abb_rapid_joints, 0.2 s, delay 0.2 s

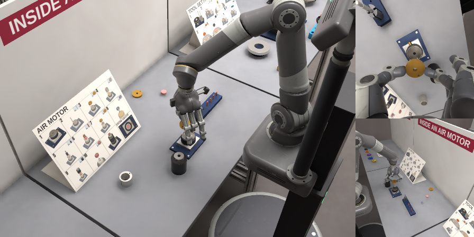R joints 22 10 47 127 -24 55 -134, 424 148 141, -1 0 -100, -87 49 1, 40, tips 0 -32 159, 30 94 176, 0 32 160, -30 95 176. Torso joints 750. Base. Camera -190 1100 1311, 40 -58 -71, -82 -57 1
MoveAbsJ [21.8,10.1,46.8,127.3,-24.4,54.6,-133.9], vmax, fine, tool0;
g_MoveTo 40.4;
Set_thumb [0.0,-32.2,158.6];
Set_index [30.3,94.2,175.9];
Set_middle [0.0,31.5,160.4];
Set_ring [-30.3,95.2,175.8];
Set_torso [750.2];
Set_base [0.0,0.0,0.0];

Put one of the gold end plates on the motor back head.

MoveAbsJ [23.3,8.7,46.4,130.0,-23.3,52.7,-135.7], vmax, fine, tool0;
g_MoveTo 25.5;
Set_thumb [0.0,-21.3,153.5];
Set_index [30.3,95.0,175.5];
Set_middle [0.0,14.5,153.4];
Set_ring [-30.3,94.8,175.9];
